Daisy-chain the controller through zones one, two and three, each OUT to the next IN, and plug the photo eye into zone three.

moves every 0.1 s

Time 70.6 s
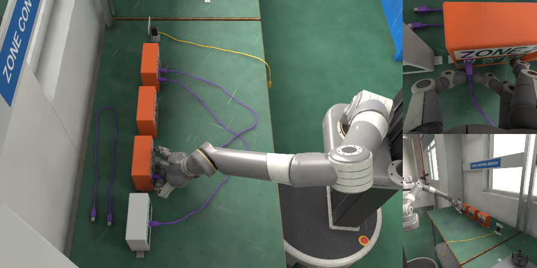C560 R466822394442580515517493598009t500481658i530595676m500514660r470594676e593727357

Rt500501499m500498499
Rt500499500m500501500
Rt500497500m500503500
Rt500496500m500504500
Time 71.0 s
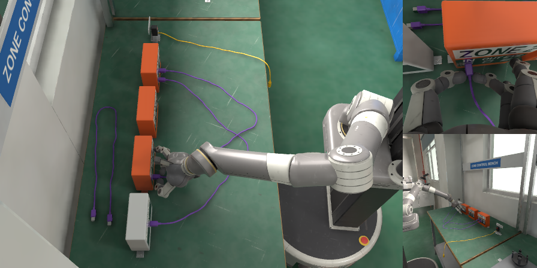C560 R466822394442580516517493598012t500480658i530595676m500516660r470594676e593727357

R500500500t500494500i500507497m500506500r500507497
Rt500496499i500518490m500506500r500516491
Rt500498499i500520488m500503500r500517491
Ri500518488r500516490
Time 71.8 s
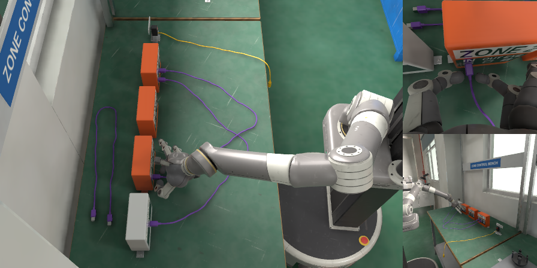C560 R466822394442580516517493598022t500476658i530623658m500521660r470624657e593727357

hold
Ri500501499
R502495500
R506483500
R510471500
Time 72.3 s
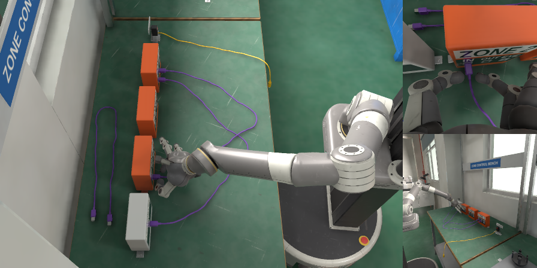C560 R468819395442580516517493598022t500476658i530624657m500521660r470624657e595725357

R512462500e520485499
R513457501e523484500
R514455500e523483502
R510456505e518484504
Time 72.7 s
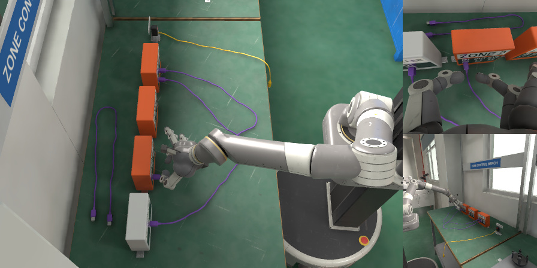C560 R473803395442580515517493598022t500476658i530624657m500521660r470624657e605717358

R500460515500501501500
R488469526501502502500
R477483535501502502500
R470493540501502502500
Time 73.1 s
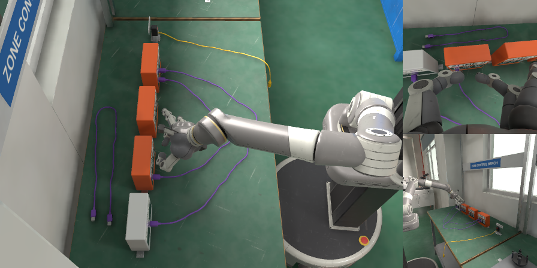C560 R471788403440578517519493598022t500476658i530624657m500521660r470624657e602713363

R467498542501502503500
R468499541501503503500
R468498540501503503500
R467499540501502503500
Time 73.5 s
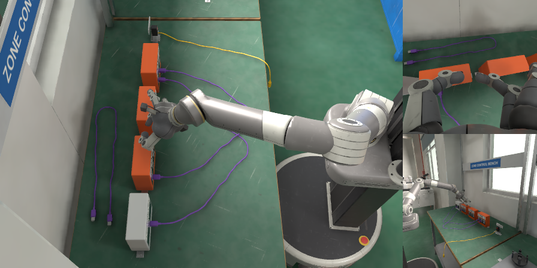C560 R456787421439576521523492597022t500476658i530624657m500521660r470624657e586716371

R467499541501502504500
R467498541501502504500
R468499540502502503500
R468500540502502503500e469519523
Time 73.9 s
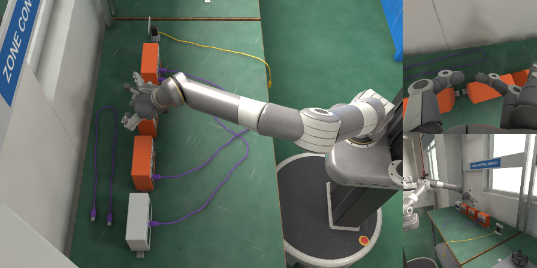C560 R440786441437573525527491596022t500476658i530624657m500521660r470624657e572721382

R467499541501502504500
R467498541501502504500
R467499541501502504500
R467502539501502503500
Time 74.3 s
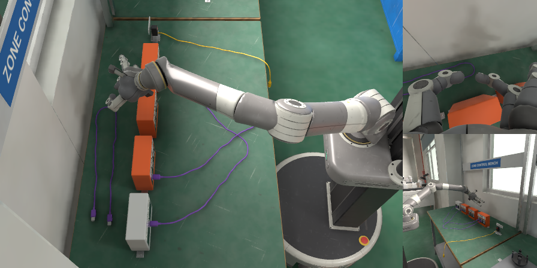C560 R425785460434570528531491595022t500476658i530624657m500521660r470624657e558730395

R468505538501502503500
R472514533501502501500
R478527523500502499500
R484537513499501497500
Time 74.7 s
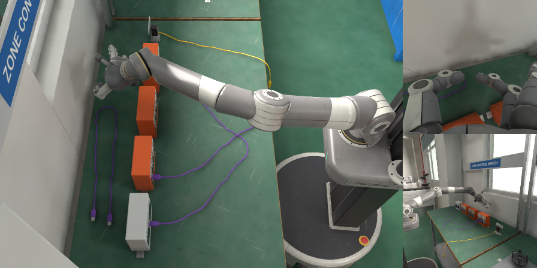C560 R414790473435570531534490594022t500476658i530624657m500521660r470624657e547743411

R490541505498500496500
R494542501498500496500
R495543499498500496500
R496540499498500495500
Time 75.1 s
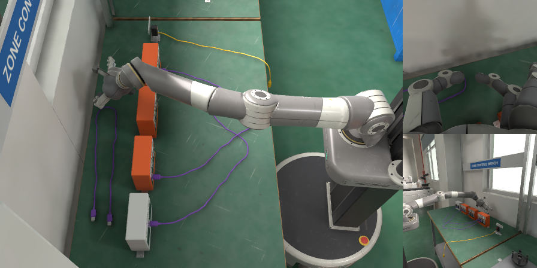C560 R410808475440575530534490594022t500476658i530624657m500521660r470624657e543755420

R497534500498501496500
R498524500499501497500
R499511499
hold
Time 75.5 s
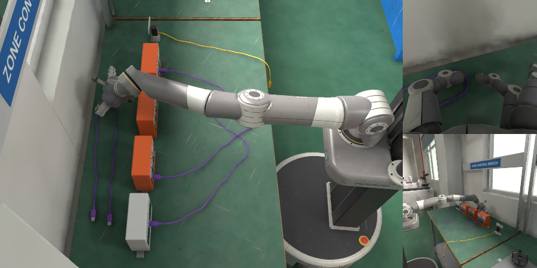C560 R409822475445579529535489593022t500476658i530624657m500521660r470624657e541764426

hold
hold
hold
R501508500
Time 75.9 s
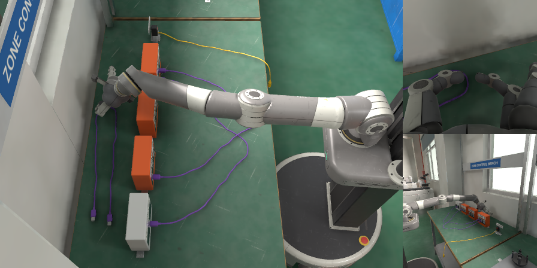C560 R409822475445579529534490593022t500476658i530624657m500521660r470624657e541763426

R501515499
R501519499
R501517500
R501515500e499510497
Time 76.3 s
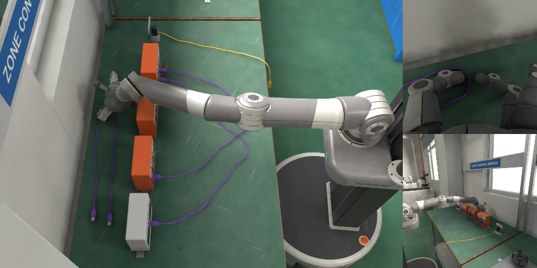C560 R409830475445579529534490593022t500476658i530624657m500521660r470624657e541766425

R500512500499500500500
R500507500
Rr500502498
hold
hold
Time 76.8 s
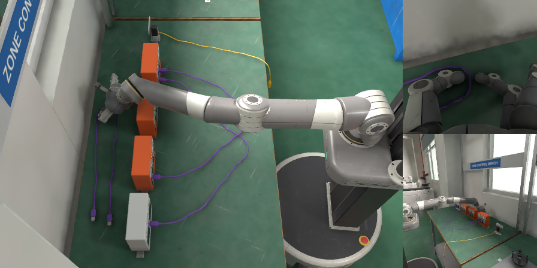C560 R409832475445579528534490593022t500477657i530624657m500521660r470625657e541768425

Rt500504500m500496500r500499500
hold
Rt500504500m500496500
Rt500504500m500496500
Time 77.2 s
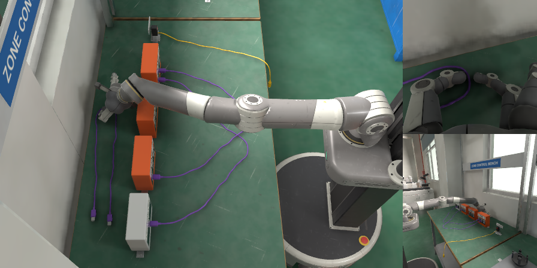C560 R410832475446579529534490593015t500480657i530624657m500518660r470622659e541768425

Rm500496500r500502498
Rt500503500m500496500
Rt500503500m500496500
R499501500t500504500m500496500
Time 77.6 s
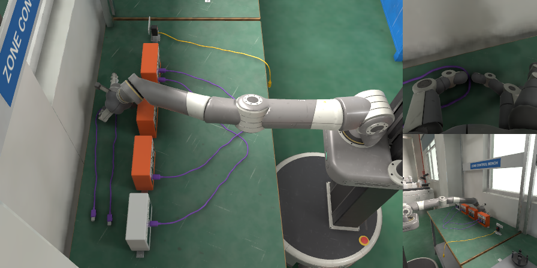C560 R410832475446579529534490593006t500483658i530624657m500513660r470622659e541769425

Rt500504500m500496500
Rt500504500m500496500
Rt500504500m500496500r500502498
Rt500504500
Rt500504500m500495500
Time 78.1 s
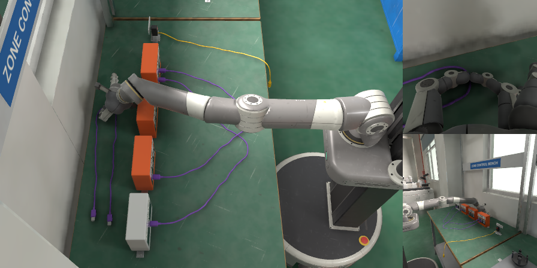C560 R409832475446579529534490593000t500488658i530624657m500509660r470623659e541769425

Rt500505500m500495500
Rm500494500
Rt500505499
Rt500505497i500499501m500492495
Rt500513491i500495505m500479485r500499501
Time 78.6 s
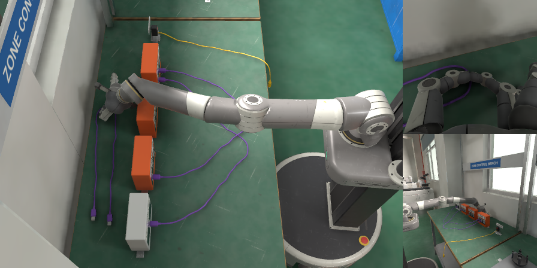C560 R409832475445579528534490593000t500490660i530624657m500508662r470622659e541768425

R500494500499500501500t500520484i500493506m500468474r500495504
R500484500499500502500t500522482i500493506m500465470r500491507
R501476500499499503500t500521483i500492506m500466472r500490507
R502475500t500519486i500492506m500470477r500493505
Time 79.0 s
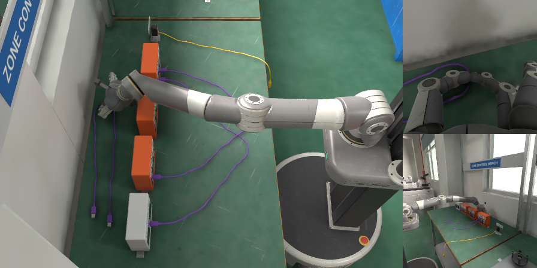C560 R410826475443578527534492594000t500490659i530617664m500507662r470611668e541764422

R502473500499500503500t500517488i500492506m500473480
R502471501500500503500t500517487i500492505m500472479
R503466500500500503500t500518487i500492505
R503462500500500504500i500493504m500471478r500502498
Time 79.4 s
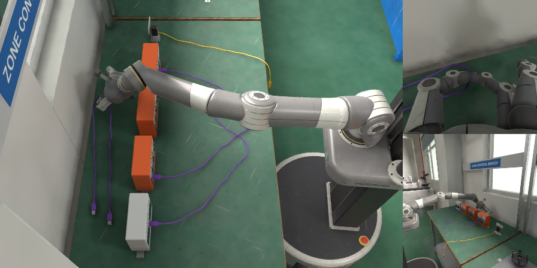C560 R410815475440576527534494594000t500490659i530608670m500507662r470606672e543754419

R504458501501500505500t500518486i500493504m500471477
R504455500501500505500t500519486m500470477e508477488
R504451500501500505500t500519485i500496502m500470476
R505448500501500505500t500520485i500497501m500469475
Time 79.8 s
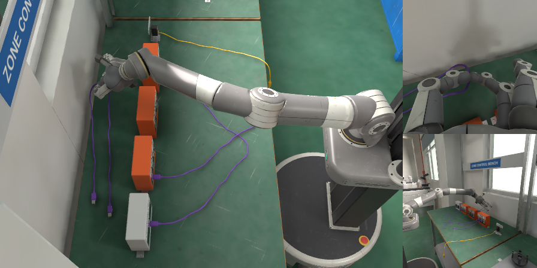C560 R412793475434570527534496594000t500490659i530600674m500507662r470602674e547743414

R506446501501500505500i500497501
R506445501501500506500t500520484i500497501m500468474
R505446500502500506500t500521484i500496501m500468473
R506446500502500506500m500467473e510480495
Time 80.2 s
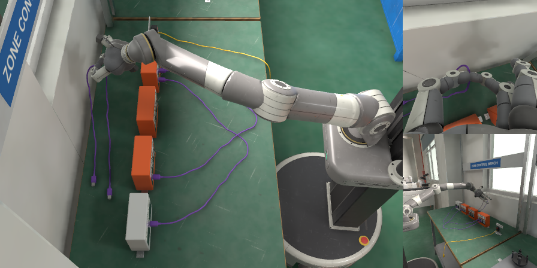C560 R414768475428563528534497594000t500490659i530596676m500507662r470602674e552731412

R506446500502500505500t500521483m500467472
R506446500502500505500t500522483m500466472
R506445501502500505500m500466471
R506446501502500505500
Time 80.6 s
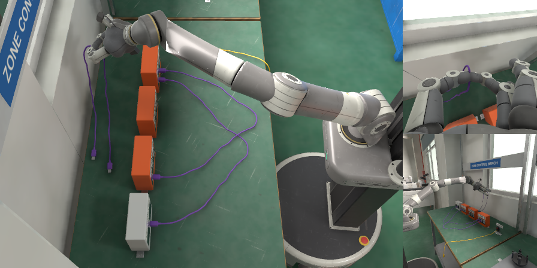C560 R417744475423557530534497594000t500490659i530594676m500507662r470602674e557723411

R506446500502500505500
R506446500502500504500
R506446500501500504500
R507447500501500504500e504492512
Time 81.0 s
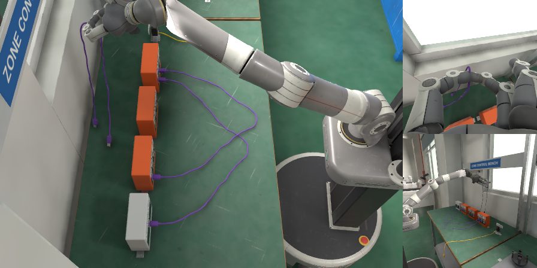C560 R420719475420551531535497594000t500490659i530594676m500507662r470602674e560717415

R508448498502499504500e505493511
R510449495502499505500
R513452494501499504500
R516457491501499504500
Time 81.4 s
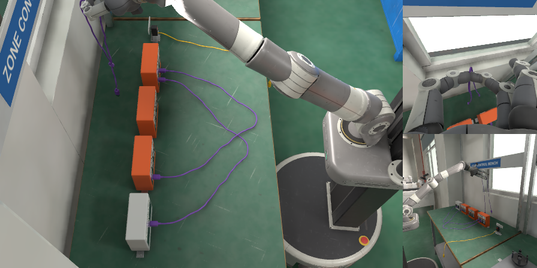C560 R424697473417545532534497594000t500490659i530594676m500507662r470602674e563713420

R518462488501498503500
R520465484501498503500
R523469483501498503500
R525474481501498502500
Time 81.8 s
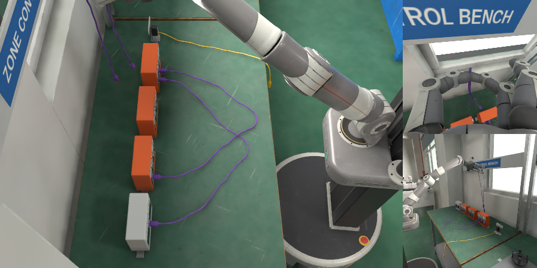C560 R433681467414540530531497595000t500490659i530594676m500507662r470602674e571705415

R528477477501498502500
R530481475500498501500e531484472
R532486472500498501500e534484471
R533490471500497501500e539484472
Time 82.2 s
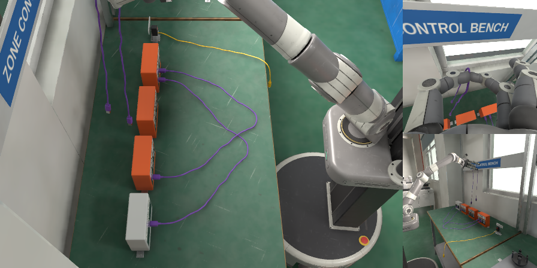C560 R446673456411538527528497596000t500490659i530594676m500507662r470602674e585696403

R533495471500497500500e538487474
R531499471500498499500e532494472
R530502470500498499500e526502467
R531504465500497499500e525507463
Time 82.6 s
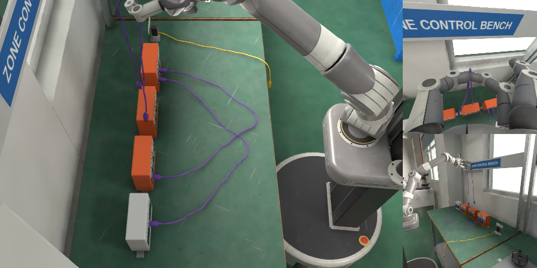C560 R461672443410537523524497597000t500490659i530594676m500507662r470602674e601693390

R534504462500497499500e530507465
R535505460500497499500
R534507459500497498500
R532508457500497498500
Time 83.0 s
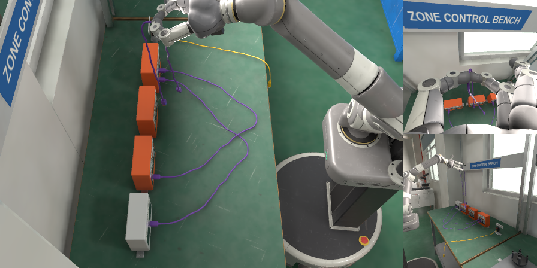C560 R476674426409538518519497598000t500490659i530594676m500507662r470602674e617696376

R530509456500498498500
R529510455500498498500e524519470
R528511455500498498500e523521471
R527512454500498497500e524520476
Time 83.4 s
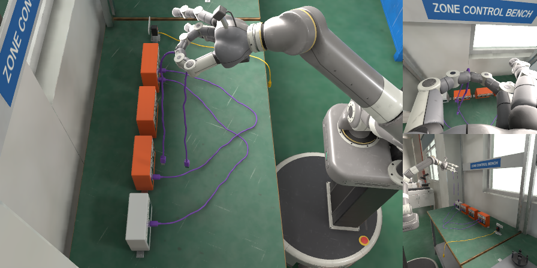C560 R490679406409539515515497599000t500490659i530594676m500507662r470602674e630703363

R527512454500497497500e524520479
R525513453e523521480
R524514452500498497500e522521481
R524515451500498497500
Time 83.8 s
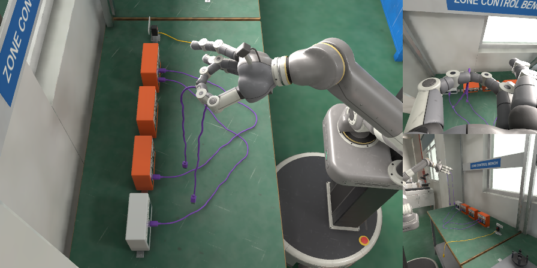C560 R501684386410542512512497599000t500490659i530594676m500507662r470602674e641712354

R523515452500498497500
R523515452500498497500e512527483
R523514453500498497500e506532480
R523514453500498498500e502535480
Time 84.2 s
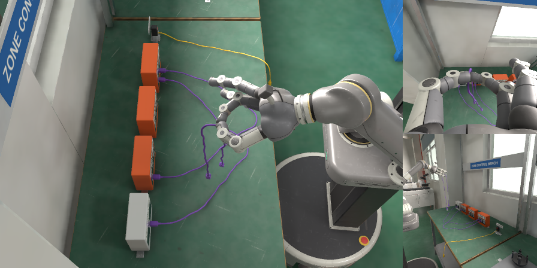C560 R511690367411545509509497600000t500490659i530594676m500507662r470602674e647725346

R523515453500498498500e499536481
R523516453500497497500e498534484
R522516455500497497500e497531487
R522518460500498496500e500527490
